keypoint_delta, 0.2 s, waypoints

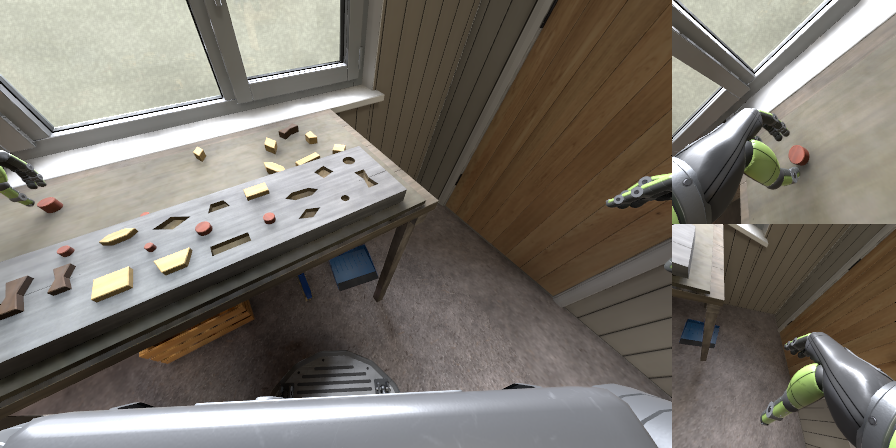R 459 264 201, 0 100 1, 12 -1 99, 96, tips 15 -12 123, 21 106 124, 4 106 125, -13 107 122, -28 104 102. L -700 353 380, -1 100 0, 49 0 -87, 51, tips 15 -14 124, 24 -80 126, 7 -80 125, -9 -40 66, -22 -39 59. Base. Head -2 51. Camera 425, 0 78 63, 100 0 0

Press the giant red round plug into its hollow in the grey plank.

R500500500500500500500500500 L500514500489501518510501481t500488500i500512500m500512500r500500500l500500500 B500500500
